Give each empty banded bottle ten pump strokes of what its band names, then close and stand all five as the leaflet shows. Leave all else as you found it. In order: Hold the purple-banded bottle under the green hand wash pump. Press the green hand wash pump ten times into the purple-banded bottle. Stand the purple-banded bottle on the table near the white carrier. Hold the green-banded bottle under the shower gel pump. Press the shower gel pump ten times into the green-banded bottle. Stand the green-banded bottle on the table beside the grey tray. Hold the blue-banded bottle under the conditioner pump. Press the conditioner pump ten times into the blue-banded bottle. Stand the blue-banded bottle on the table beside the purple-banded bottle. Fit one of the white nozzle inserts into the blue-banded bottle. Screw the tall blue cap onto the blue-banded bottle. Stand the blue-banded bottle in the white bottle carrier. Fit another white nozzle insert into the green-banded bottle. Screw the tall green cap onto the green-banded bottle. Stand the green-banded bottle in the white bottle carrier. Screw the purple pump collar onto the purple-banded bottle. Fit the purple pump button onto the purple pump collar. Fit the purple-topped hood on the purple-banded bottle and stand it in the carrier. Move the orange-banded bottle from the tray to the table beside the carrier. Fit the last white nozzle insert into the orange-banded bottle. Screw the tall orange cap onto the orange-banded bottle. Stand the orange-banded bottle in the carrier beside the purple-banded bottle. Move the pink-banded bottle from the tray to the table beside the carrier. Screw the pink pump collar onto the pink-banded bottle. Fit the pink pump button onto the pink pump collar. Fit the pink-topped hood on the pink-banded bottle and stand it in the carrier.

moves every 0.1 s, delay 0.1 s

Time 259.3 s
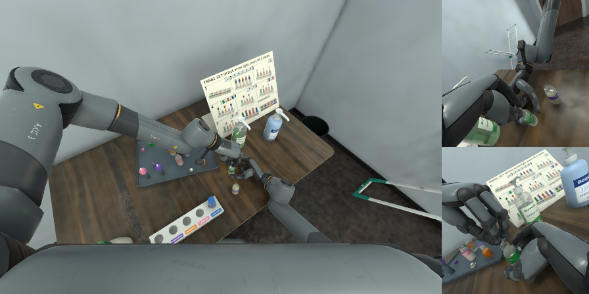C557 R514672330409541509509500600047t517515623i526578625m506578625r487540566e582616228 L511655330509600500400509500001t517463624i524446624m506443625r486457556e420553309 E500557

hold
hold
hold
hold
hold
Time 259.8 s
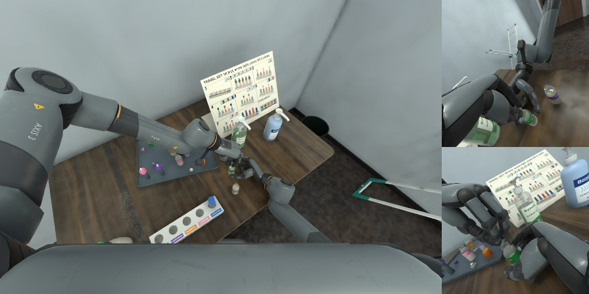C557 R514672330409541509509500600047t517515623i526578625m506578625r487540566e582616228 L511655330509600501400509500002t517463624i524446624m506443625r486457556e420553309 E500557

hold
hold
L500502501501500499500
L501505502501500498500
L500507501
